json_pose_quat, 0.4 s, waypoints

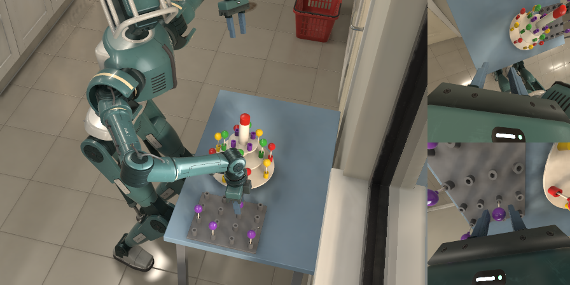R 502 -266 78, 14 2 -99, -13 99 0, 41. L 294 259 353, 31 -29 -91, -42 -90 15, 44. Base. Camera 821 -1385 1577, -24 65 -72, 93 36 2
{"right": {"position": [0.502, -0.266, 0.078], "rotation": [0.069, -0.064, 0.996, 0.004], "gripper": 0.041}, "left": {"position": [0.294, 0.259, 0.353], "rotation": [0.114, 0.956, -0.196, 0.185], "gripper": 0.044}, "base": [0.000, 0.000, 0.000]}

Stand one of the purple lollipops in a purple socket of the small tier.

{"right": {"gripper": 0.001}}
